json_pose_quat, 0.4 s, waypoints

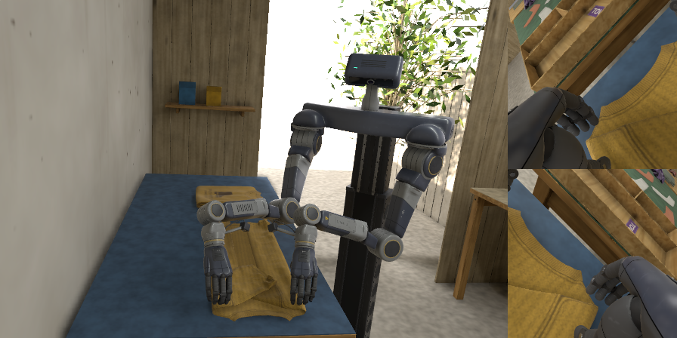R 629 -178 845, 0 0 -100, 63 77 0, 42, tips 15 19 124, 21 76 125, 4 76 125, -12 76 122, -28 77 109. L 496 -8 846, 0 0 -100, -90 -44 0, 42, tips 15 -18 124, 21 -75 125, 4 -76 125, -12 -76 121, -27 -78 109. Base. Camera 1483 427 1494, -82 -51 -25, -54 84 7
{"right": {"position": [0.629, -0.178, 0.845], "rotation": [0.000, -0.336, -0.942, 0.001], "gripper": 0.042, "thumb": [0.015, 0.019, 0.124], "index": [0.021, 0.076, 0.125], "middle": [0.004, 0.076, 0.125], "ring": [-0.012, 0.076, 0.122], "little": [-0.028, 0.077, 0.109]}, "left": {"position": [0.496, -0.008, 0.846], "rotation": [0.001, 0.850, -0.527, 0.000], "gripper": 0.042, "thumb": [0.015, -0.018, 0.124], "index": [0.021, -0.075, 0.125], "middle": [0.004, -0.076, 0.125], "ring": [-0.012, -0.076, 0.121], "little": [-0.027, -0.078, 0.109]}, "base": [0.000, 0.000, 0.000]}

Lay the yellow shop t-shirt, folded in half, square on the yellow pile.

{"right": {"position": [0.629, -0.178, 0.824], "rotation": [0.001, -0.328, -0.945, 0.001], "thumb": [0.015, 0.018, 0.124], "little": [-0.028, 0.078, 0.109]}, "left": {"position": [0.495, -0.009, 0.818], "rotation": [0.001, 0.856, -0.517, 0.000]}}
